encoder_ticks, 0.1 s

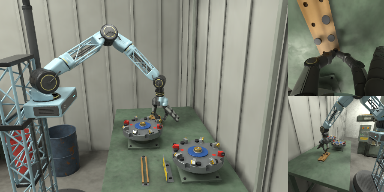R joints -41 59 -34 92 44 43 1, 752 222 904, 1 0 -100, 97 -26 1, 0, tips 0 -12 176, 30 121 161, 0 11 178, -30 124 157. Torso joints 625. Base. Camera 631 -1371 1595, 0 95 -31, 100 -1 -3
1585,2715,1662,3095,2552,2537,2061,0,0,-12,176,30,121,161,0,11,178,-30,124,157,625,0,0,2048

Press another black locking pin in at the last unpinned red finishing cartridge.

1585,2717,1662,3095,2553,2536,2062,0,0,5,167,30,116,165,0,-18,163,-30,117,163,625,0,0,2048
